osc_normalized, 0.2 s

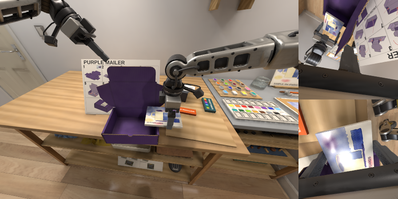R 405 -134 109, 0 -1 -100, -97 23 -1, 105. L 536 98 316, -11 -61 -79, 98 4 -17, 0. Base. Head -8 38. Camera 126 -12 425, 78 -11 -62, -14 -99 0

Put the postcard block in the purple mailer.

[0.052, 0.271, -0.013, 0.004, 0.001, 0.041, -0.85, 0.000, 0.000, 0.000, 0.000, 0.000, 0.000, 1.00, 0.000, 0.000, 0.000, 0.000, 0.000]
